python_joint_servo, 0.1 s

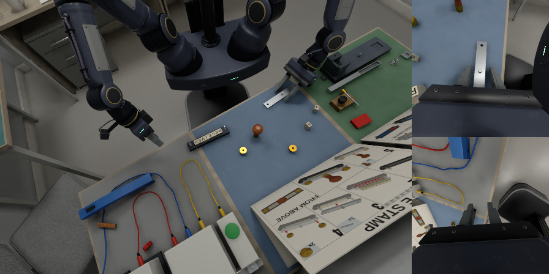R joints 13 14 -6 113 5 38 34, 434 -279 82, 25 29 -92, -80 -47 -37, 32. L joints 35 17 2 134 43 33 39, 324 216 18, 25 -59 -77, -92 -39 0, 42. Torso joints 440. Camera 734 -87 705, -40 -3 -92, 18 98 -12
right.servo_j([0.221, 0.246, -0.097, 1.970, 0.092, 0.669, 0.591])
right.gripper.move(0.032)
left.servo_j([0.615, 0.301, 0.032, 2.344, 0.750, 0.578, 0.683])
left.gripper.move(0.042)
torso.move(0.440)

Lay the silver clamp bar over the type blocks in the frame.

left.gripper.move(0.016)
